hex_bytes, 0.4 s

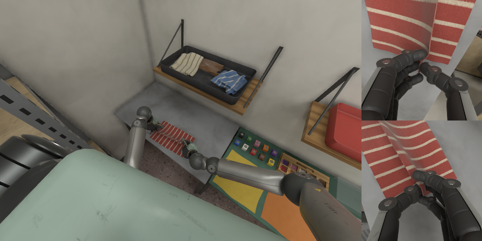R 33 774 352, -19 73 66, 81 -26 52, 0, tips 0 -4 145, 23 -5 144, 0 10 150, -23 -4 144. L -184 772 476, 4 98 18, -45 18 -87, 0, tips 0 6 142, 23 -3 144, 0 -11 147, -23 -3 144. Base. Head 23 54. Camera 826, 0 81 58, 100 0 0

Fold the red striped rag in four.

7B3771806800800800FFF8008008008008008008008008008008008007F28B984A7E5811801FFF800800800800800800800800800800800800800800800800800
